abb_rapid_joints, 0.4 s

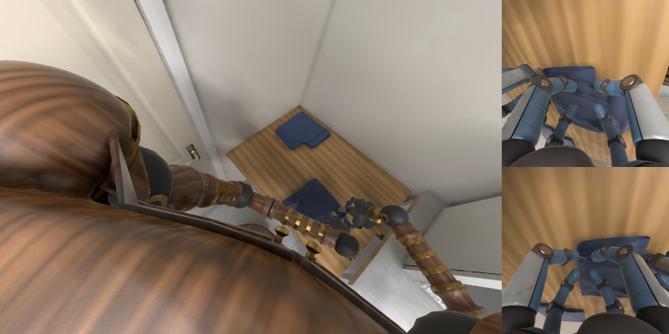R joints 94 57 -126 116 44 -64 -65, 478 -343 71, 19 15 -97, -24 97 10, 38, tips 0 -30 177, 29 0 176, 0 27 176, -29 0 176. L joints -14 22 -76 93 -2 -95 100, 366 -269 74, 40 -4 -92, -90 -20 -38, 53, tips 0 37 178, 36 0 178, 0 -36 178, -36 0 178. Torso joints 567. Base. Camera 89 24 971, 40 21 -90, 46 -89 0
T_ROB_R: MoveAbsJ [93.5,57.1,-125.7,115.7,44.2,-64.0,-65.1], vmax, fine, tool0;
T_ROB_R: g_MoveTo 37.5;
T_ROB_R: Set_thumb [0.0,-30.0,176.5];
T_ROB_R: Set_index [28.7,0.1,175.6];
T_ROB_R: Set_middle [0.0,27.1,175.7];
T_ROB_R: Set_ring [-28.8,0.1,175.6];
T_ROB_L: MoveAbsJ [-13.6,22.5,-75.8,92.7,-1.7,-95.4,100.0], vmax, fine, tool0;
T_ROB_L: g_MoveTo 53.3;
T_ROB_L: Set_thumb [0.0,37.1,178.3];
T_ROB_L: Set_index [35.5,-0.3,177.9];
T_ROB_L: Set_middle [-0.1,-35.8,178.3];
T_ROB_L: Set_ring [-35.8,0.1,178.1];
Set_torso [567.2];
Set_base [0.0,0.0,0.0];

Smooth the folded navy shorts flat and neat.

T_ROB_R: MoveAbsJ [93.9,56.0,-126.6,113.3,45.7,-61.4,-66.7], vmax, fine, tool0;
T_ROB_R: g_MoveTo 51.8;
T_ROB_R: Set_thumb [0.0,-36.2,178.7];
T_ROB_R: Set_index [35.8,0.1,178.6];
T_ROB_R: Set_middle [0.0,35.3,178.5];
T_ROB_R: Set_ring [-35.9,0.1,178.6];
T_ROB_L: MoveAbsJ [-12.7,21.9,-77.2,91.1,-2.6,-94.0,99.7], vmax, fine, tool0;
T_ROB_L: g_MoveTo 55.8;
T_ROB_L: Set_thumb [0.0,37.9,178.6];
T_ROB_L: Set_index [37.4,-0.3,178.4];
T_ROB_L: Set_middle [-0.1,-37.6,178.8];
T_ROB_L: Set_ring [-37.7,0.1,178.6];
